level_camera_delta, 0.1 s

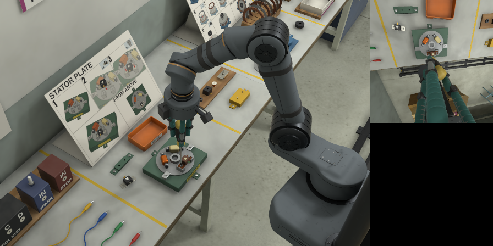R -6 1069 934, -2 100 9, -9 -9 99, 37. Base. Camera 1274, 0 73 68, 100 -1 0

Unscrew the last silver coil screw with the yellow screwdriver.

R502501499499444500484
